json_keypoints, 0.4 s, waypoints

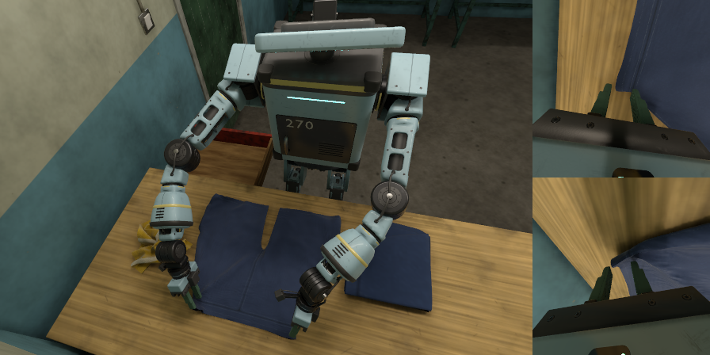R 644 -300 848, 42 31 -85, -89 -2 -45, 34. L 643 43 847, 44 -21 -87, -89 1 -45, 34. Base. Camera 816 103 1893, -55 -23 -80, -26 96 -10
{"right": {"points": [592.6, -337.6, 950.0, 667.6, -299.7, 860.3, 619.4, -300.8, 835.8]}, "left": {"points": [590.5, 68.8, 951.5, 618.9, 43.2, 834.6, 667.2, 42.8, 858.9]}, "base": [0.0, 0.0, 0.000]}

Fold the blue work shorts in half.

{"right": {"points": [576.1, -314.3, 1029.1, 633.9, -282.3, 925.4, 588.2, -304.5, 907.1]}, "left": {"points": [577.7, 54.6, 1029.6, 586.2, 26.3, 910.2, 636.2, 43.2, 922.0]}, "base": [0.1, 0.0, 0.000]}
